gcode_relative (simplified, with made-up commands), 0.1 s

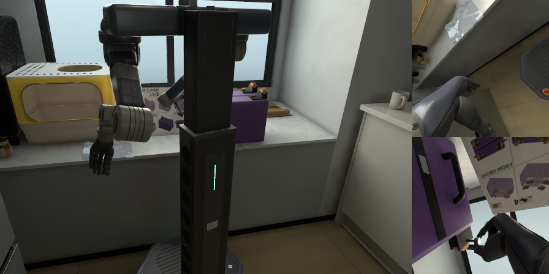R 570 -309 967, 1 -91 41, 85 -20 -48, 4, tips 15 34 124, 16 60 125, 7 44 65, -10 43 57, -22 41 52. L 127 306 814, -44 26 -86, -90 -4 44, 96, tips 15 12 123, 21 -106 124, 4 -106 125, -13 -107 122, -28 -104 102. Base. Camera -862 444 1392, 79 -46 -41, -50 -87 3

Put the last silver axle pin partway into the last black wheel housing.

T1 G91 G1 X-0.5 Y-1.2 Z0.1 A0.0 B0.0 C0.0 S0.0
